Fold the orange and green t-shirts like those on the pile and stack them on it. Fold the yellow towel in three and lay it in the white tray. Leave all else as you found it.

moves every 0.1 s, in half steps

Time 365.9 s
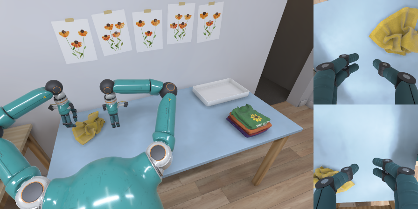C537 R435657419496600501525502403027t500477645i512522647m488522647e510614428 L375653419501600503497497600027t500523646i512478646m488479647e327611362

R474514502500518500500t500499500i500501500m500501500 L462506541503534503500t500501500i500499500m500499500e502508510
R472514502500518498500 L465508543503534503500m500499500e504506509
R470514503502516498500t500499500i500501500m500501500 L467508542503532505500t500501500i500499500m500499500
R470516503502516500500 L466508541503532505500
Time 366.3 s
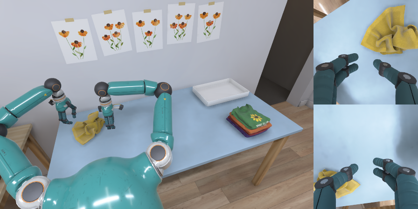C537 R429660420498600502513502401029t500476645i512522647m488522647e503614429 L367655429499600505523496597029t500524646i512477646m488477647e328613365

R468516503500516500500t500499500i500501500m500501500e471496500 L468508540503532505500t500501500i500499500m500499500
R468516503500516500500i500501500m500501500 L470508540503532505500
R466516504502516500500 L470508540505532505500
R464518504502516500500 L472510541505532503500
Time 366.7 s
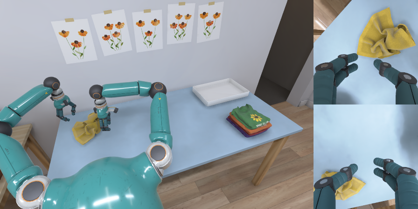C537 R421664421499600503499503400031t500475645i512523647m488523647e496614429 L359657439497600508549495587031t500525646i512477646m488477647e329616368

R460518505500518502500 L473512543503534505500
R450520507499518504500 L473516545505534505500
R443522509499520504500 L472520547505532505500
R435524511501520504500e443506494 L470524548506530507500
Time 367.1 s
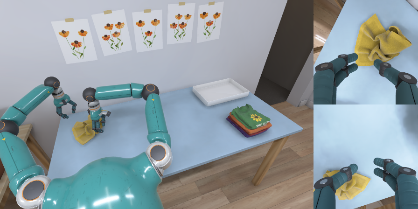C537 R409669423497600503484502401031t500475645i512524647m488524647e486616430 L353660449496599511569494572031t500525646i512477646m488477647e332619373

R431526512501518504500e441504491 L472528547506530507500
R429524512501518504500 L474528547505530505500
R429524514499518504500 L473530545505530505500
R429526514499518504500 L475532543505530505500
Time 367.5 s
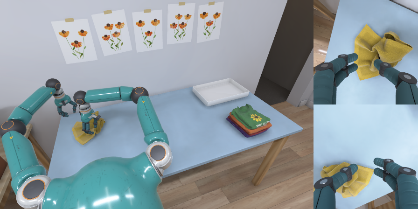C537 R394674426496600503470502405031t500475645i512524647m488524647e473618428 L347667459496599516584495554031t500525646i512477646m488477647e335623378

R429526514501518504500 L477532542505530505500
R431526514501518504500 L478532540505530505500
R433526513501520504500 L480532537506530507500
R439526512501520504500 L483532535506532507500
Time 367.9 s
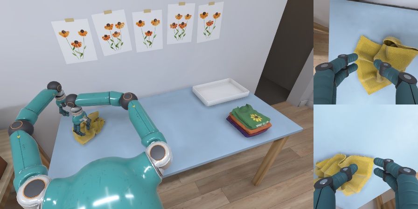C537 R378680429494600504456501410031t500475645i512524647m488524647e458624423 L342674468496598520594497533031t500525646i512477646m488477647e338628383

R447524510501520506500e456514477 L486530528505532505500
R457522510501520506500 L490526521505532505500
R467522508501518504500 L491526516505530505500
R468540505500510502500 L493542516503518503500
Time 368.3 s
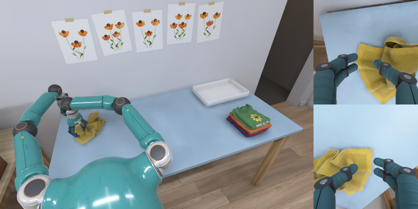C537 R369685430492599506444500417031t500475645i512524647m488524647e449627419 L340681473498597524599500511031t500525646i512477646m488477647e339632385

R466556506 L495556515
R472554504 L499554513
R484538502 L499538506
R494520499 L500520502
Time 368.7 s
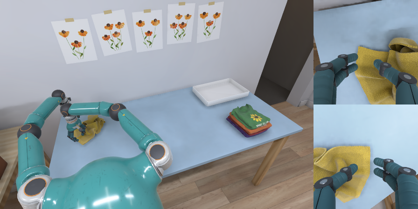C537 R365695431492599506444500417031t500475645i512524647m488524647e443635416 L339690475498597524599500510031t500525646i512477646m488477647e340638386

hold
hold
hold
R500502500 L498506500500502500500
R500508500498502500500 L498512502
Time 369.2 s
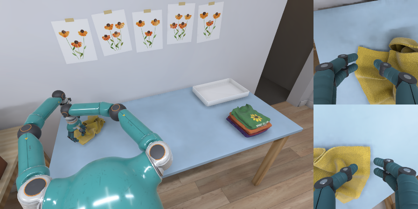C537 R364696431492599506444500417031t500475645i512524647m488524647e443635416 L339691475498597524600500510031t500525646i512477646m488477647e340639386

R500516502498502498500 L497520503500504500500
R502518502 L495526503500506500500
R502520500500500498500 L495528503498506500500
R502520500500502498500 L495528503498506500500
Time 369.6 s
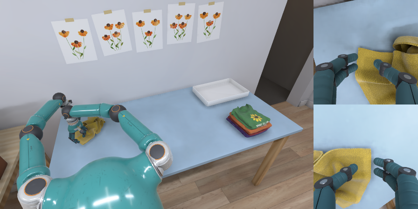C537 R365700431493600505443500418031t500475645i512524647m488524647e443638416 L338697476498597523600500506031t500525646i512477646m488477647e341642387

R500520500498502498500 L492528502500506500500
R500520502e498504498 L492528502500504500500
R500516500 L495522503500504500500
R502510500500502498500 L498516502
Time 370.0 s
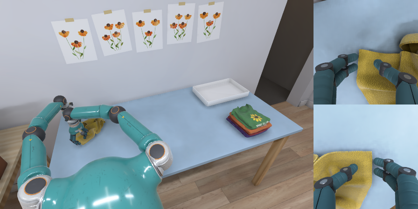C537 R365704431493600504443500418031t500475645i512524647m488524647e442639416 L337702476499597523600500503031t500525646i512477646m488477647e342645388

R502506500 L498508500500502500500
R500502500500500500500
R500500500
hold
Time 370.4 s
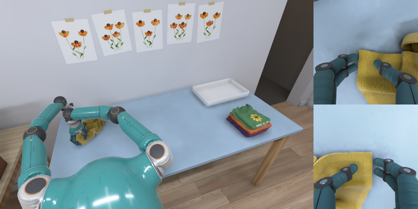C537 R365705431494600504442500418031t500475645i512524647m488524647e442640415 L337703476500597523600500501031t500525646i512477646m488477647e342645388

L500500500
R500502500 L500502500
R500506500 L500504500
R500506500 L500506502
R498506500 L500508502
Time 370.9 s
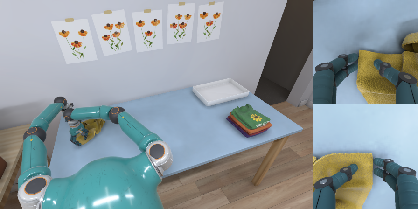C537 R365706431494600504442500418031t500475645i512524647m488524647e442640416 L337704476500597523600500501031t500525646i512477646m488477647e342646388

R498506500 L500508502
R500508500 L498506500
R500508500 L500506500
Ri500499500m500499500 L500506502t500499500m500501500
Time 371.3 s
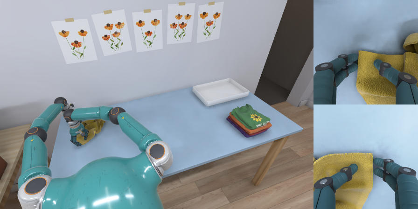C537 R365706432494600504442500419031t500476645i512524647m488524647e442641415 L337705477500597523600500501031t500525646i512477646m488477647e342646389

R500506502t500505499i500496499m500496499 L500508502t500494498i500503499m500504499
Rt500512496i500490497m500490497 L502508502t500488496i500508498m500508498
R503506503t500522491i500483494m500483494 L504508501t500480492i500515495m500515495
R503506503t500529486i500477491m500477491 L506506501t500475488i500521492m500522492
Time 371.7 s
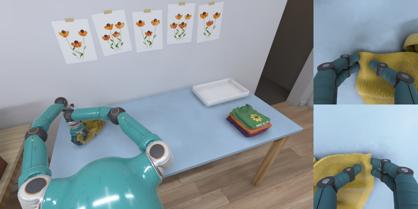C537 R365707432494600504442500418010t500487641i512514644m488514644e442641416 L337706477499597523600500501012t500513642i512484644m488484644e343647389

Ri500481493m500481493 L506504501t500478489i500519493m500520493
R501502504t500513495i500487496m500488496 L504502501t500488495i500512497m500512497
R501502504t500510496i500489497m500490497 L504504501t500493498i500507498m500508498
R503506503t500511495m500489496 L504506501t500496500i500504500m500505500
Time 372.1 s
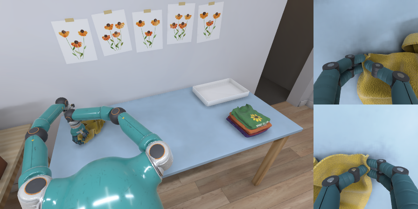C537 R366707432494600504442500418000t500494640i512509643m488509643e442641416 L338706477499597523600500501000t500506640i512491643m488490643e343647389

R503508505t500511495m500489496 L504506501t500494498i500506498m500507498
Rt500513494i500487495m500487495 L504508501t500490496i500509497m500511497
R504508507t500517491i500484493m500484493 L506508501t500485492i500513494m500515494
R504506509t500519490i500482492m500482492 Lt500481489i500516493m500519492
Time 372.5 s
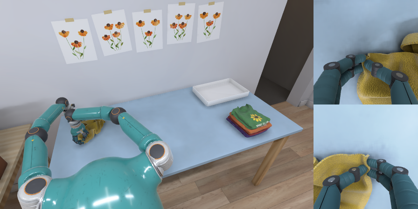C537 R366707433494600504442499418000t500495640i512509644m488508644e443642416 L339706477499597523600500501000t500505641i512493643m488490644e343647389

Rt500520488i500480491m500481491 L506508501t500479487i500517492m500521491
R504508507t500521487m500480490 Lt500479487m500522490
Ri500479490 L504508501t500479487i500510495m500523490
R503508505 Lt500479486
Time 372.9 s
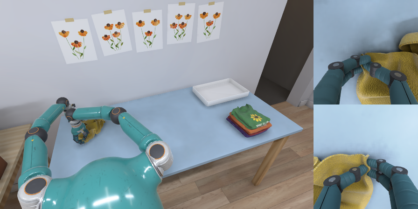C537 R366707434494600504442499418000t500495641i512508644m488508644e443642417 L339706477499597523600501501000t500503641i512501640m488489644e343647389

Li500510495m500524489
R503506503 L502510502
Lt500479486
R503508503 L502508502
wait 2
R503494503502500500500 L502496502500496500500
R506476501 L502482502502490500500
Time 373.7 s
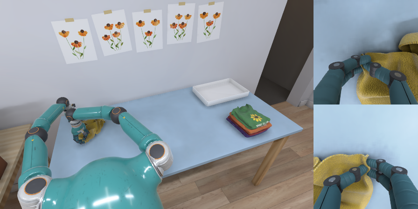C537 R367707434494600504442500418000t500495641i512508644m488508644e443641417 L340706477499597523600501502000t500503641i512502640m488490645e343646389

R508452500504500501500m500479490 L500460502506486499500t500480488i500509496m500523490
R510436500505498503500t500522486 L500442500506486499500t500485492i500505498m500518493
R511436502505496503500m500479489 L500438500506484499500t500490495i500501500m500514495
R513442503507496503500i500479489 L502444500507480496500t500493497i500499501m500512496
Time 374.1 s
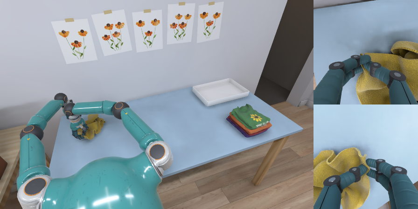C537 R368696434492599507443501418000t500495641i512508644m488508645e447634419 L340696477497596526599500512000t500503642i512501641m488490645e341641387

R515446505509494502500 L503450497507476496500t500492496
R520448508509492504500e529456510 L503450497509474496500i500501500
R527446510509490504500e538456512 L505446497509472494500m500512495
R531442511511490504500 L505440495509472494500
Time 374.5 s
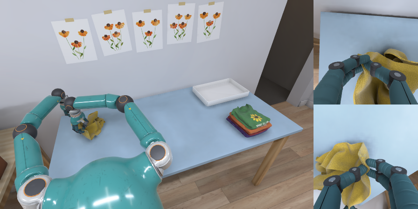C537 R373683436489598514448506415000t500495641i512508644m488507645e454625421 L341683477494594532594494533000t500504642i512500642m488490646e338635384

R532442513511490504500 L507440494509474496500
R532442515509492504500 L507442494509476496500
R535442517509492504500 L507442494507476494500m500513495
R535440517509490504500 L509442494507474494500
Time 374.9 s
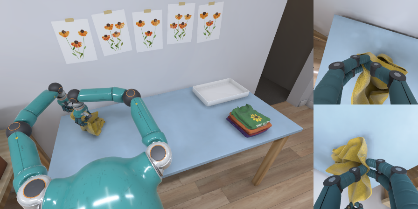C537 R380670439484597521454511412000t500495641i512508644m488507645e464618424 L342670476491592537586488550000t500504643i512500642m488490646e336628381

R532442515509490502500e541466501 L511442493509474496500t500490495
R532444515511490502500 L508442492511476493500
R533444517515490501500 L508442492512478491500
R533444519516488498500 L510444491514478491500i500502499
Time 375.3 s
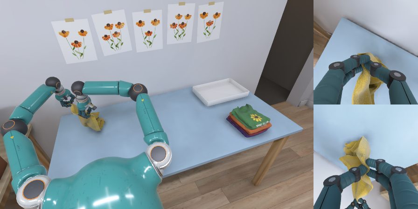C537 R387657443481594528460518410000t500495641i512508644m488507645e473611424 L344657474488590543574480564000t500504643i512500642m488490646e336623378

R534446521516488498500 L514446491514478491500
R534446521516488498500 L514446491512480491500t500490495
R536446523516488498500e537472494 L516446490512480491500
R536446525516488498500 L516446490514480491500
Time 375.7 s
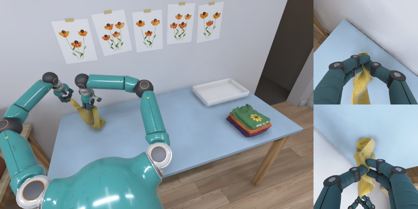C537 R395645448479590537469530410000t500495641i512508644m488507645e481606423 L347645472486586550561468572000t500504643i512500642m488490646e335618375

R534446525516488498500 L516446488514480491500
R532448525516488498500 L518448490512480491500
R533448527516488498500 L518448490512480491500
R535446527516488498500 L518446490514480491500e505472487
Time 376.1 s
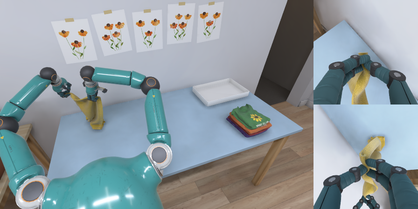C537 R402634453476586544477539411000t500495641i512508644m488507645e489602422 L350635470484582556549458576000t500504643i512500642m488490646e335613373

R532446525518488498500 L518446488514480491500
R530446524518488498500 L520446487514478489500
R529448526518490496500 L520448489515480486500
R529446528517490494500e516496496 L520446489515486486500
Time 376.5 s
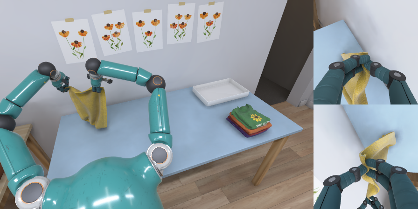C537 R409621460473580554487553416000t500495641i512508644m488507645e495599421 L355621468481576563531444577000t500504643i512500642m488490646e336608370

R529446528517490494500e514496497 L520446487513488485500
R527446529519492494500 L522446487513486485500
R527444529519492494500 L524444486515484484500
R527446531519490494500e512498499 L524444486517486484500
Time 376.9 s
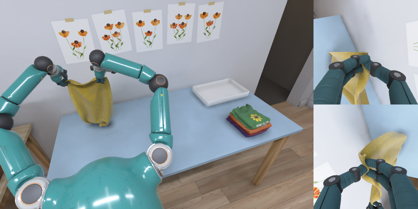C537 R415609467472573562496564423000t500495641i512508644m488507645e498598420 L360609465483571569515433573000t500504643i512500642m488490646e338604368

R527446531521488493500e511504504 L522446489516486482500
R526446531521488493500 L523446491516484482500
R520450526521490493500 L521450493516484482500
R517450523521490493500 L517450494517484484500
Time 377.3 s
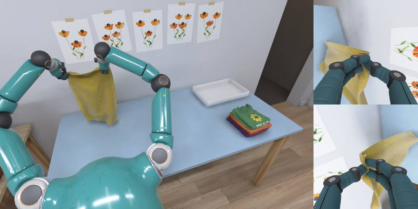C537 R421597473470565570506575434000t500495641i512508644m488507645e501598420 L365597463483564575497423564000t500504643i512500642m488490646e340600367

R516446523517492494500e498498498 L516448498513488487500
R516440527514496497500e489498498 L517442502512492491500
R516442527512498499500 L515440503512492491500e529486512
R516442523512496499500 L515440501512492491500
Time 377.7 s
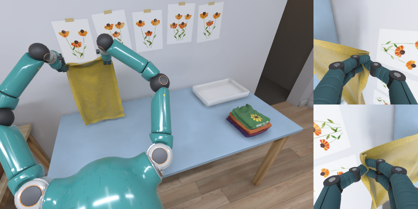C537 R424584479469557576511581443000t500495641i512508644m488507644e499596419 L368584463483557580486418556000t500504643i512500642m488490646e345596368

R510452516510496500500 L511452502511494493500
R505464511510498500500 L508464500511494493500
R499480506 L502482502
hold
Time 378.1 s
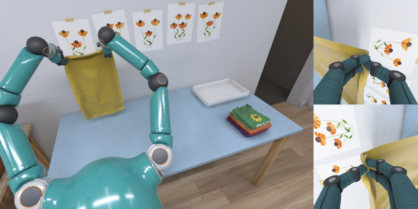C537 R426576482468553579512585448000t500494641i512508644m488507644e498594417 L370576463482553583480415549000t500504643i512500642m488490646e349594368

hold
hold
hold
L500500500
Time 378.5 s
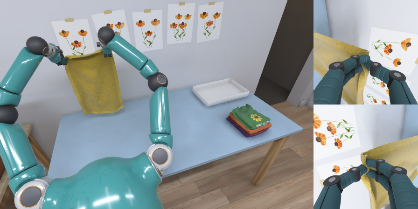C537 R426576482468553579512585448000t500494641i512508644m488507644e498594417 L370576464482553583480415549000t500504643i512500642m488490646e349594368

hold
hold
hold
hold
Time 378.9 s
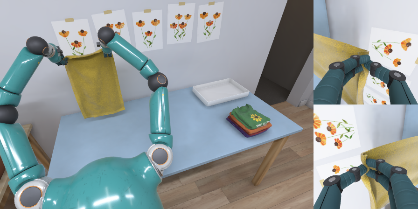C537 R426576482468553579512585448000t500494641i512508644m488507644e498594417 L370576464482553583480415549000t500504643i512500642m488490646e349594368

hold
hold
hold
hold
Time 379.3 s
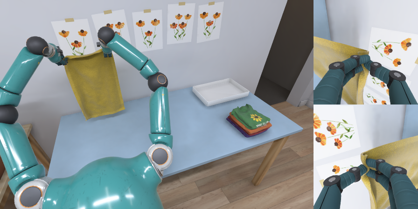C537 R426576482468553579512585448000t500494641i512508644m488507644e498594417 L370576464482553583480415549000t500504643i512500642m488490646e349594368

hold
hold
hold
hold
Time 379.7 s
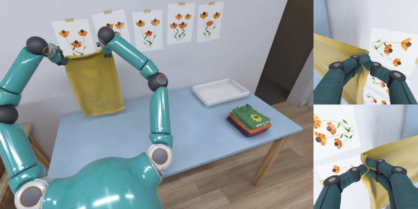C537 R426576482468553579512585448000t500494641i512508644m488507644e498594417 L370576464482553583480415549000t500504643i512500642m488490646e349594368

hold
hold
hold
hold
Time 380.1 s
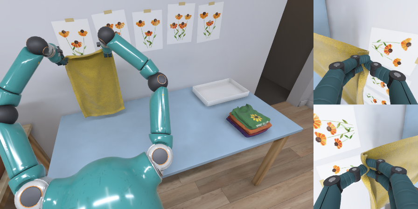C537 R426576482468553579512585448000t500494641i512508644m488507644e498594417 L370576464482553583480415549000t500504643i512500642m488490646e349594368

hold
hold
hold
hold
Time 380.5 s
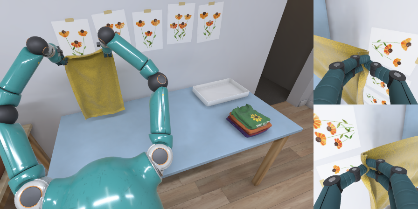C537 R426576482468553579512585448000t500494641i512508644m488507644e498594417 L370576464482553583480415549000t500504643i512500642m488490646e349594368

hold
hold
hold
hold
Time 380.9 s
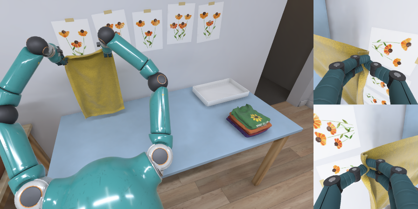C537 R426576482468553579512585448000t500494641i512508644m488507644e498594417 L370576464482553583480415549000t500504643i512500642m488490646e349594368

hold
hold
hold
hold
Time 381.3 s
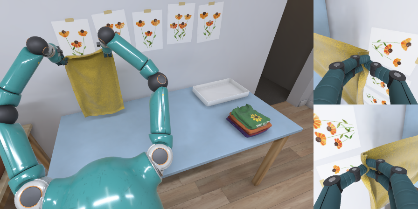C537 R426576482468553579512585448000t500494641i512508644m488507644e498594417 L370576464482553583480415549000t500504643i512500642m488490646e349594368

hold
hold
hold
hold
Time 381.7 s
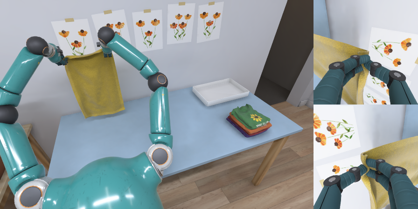C537 R426576482468553579512585448000t500494641i512508644m488507644e498594417 L370576464482553583480415549000t500504643i512500642m488490646e349594368

hold
hold
hold
hold
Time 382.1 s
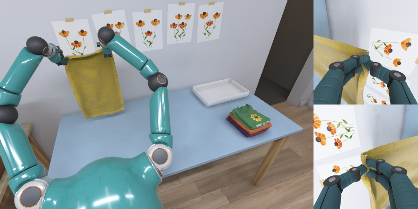C537 R426576482468553579512585448000t500494641i512508644m488507644e498594417 L370576464482553583480415549000t500504643i512500642m488490646e349594368

hold
hold
hold
hold
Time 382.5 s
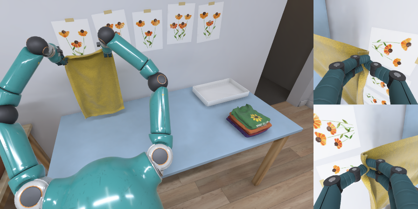C537 R426576482468553579512585448000t500494641i512508644m488507644e498594417 L370576464482553583480415549000t500504643i512500642m488490646e349594368

hold
hold
hold
hold
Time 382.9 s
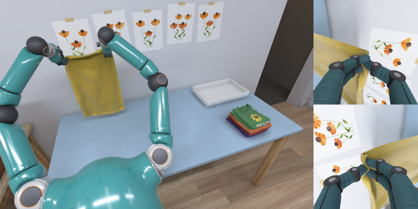C537 R426576482468553579512585448000t500494641i512508644m488507644e498594417 L370576464482553583480415549000t500504643i512500642m488490646e349594368

hold
hold
hold
hold
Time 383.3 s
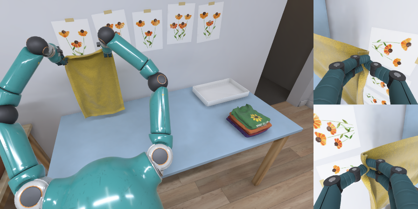C537 R426576482468553579512585448000t500494641i512508644m488507644e498594417 L370576464482553583480415549000t500504643i512500642m488490646e349594368

hold
hold
hold
hold
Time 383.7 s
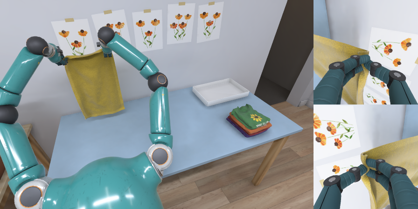C537 R426576482468553579512585448000t500494641i512508644m488507644e498594417 L370576464482553583480415549000t500504643i512500642m488490646e349594368

hold
hold
hold
hold
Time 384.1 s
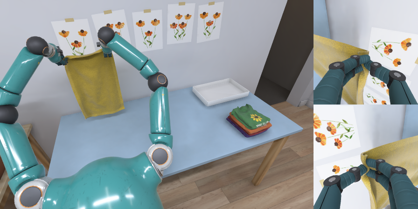C537 R426576482468553579512585448000t500494641i512508644m488507644e498594417 L370576464482553583480415549000t500504643i512500642m488490646e349594368

hold
hold
hold
hold
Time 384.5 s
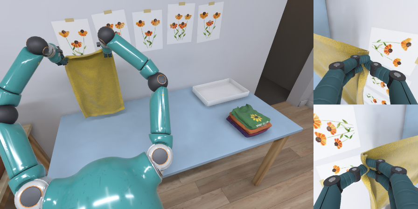C537 R426576482468553579512585448000t500494641i512508644m488507644e498594417 L370576464482553583480415549000t500504643i512500642m488490646e349594368

hold
hold
R499510504 L497510505
R498522511498498500500 L494522512498500500500
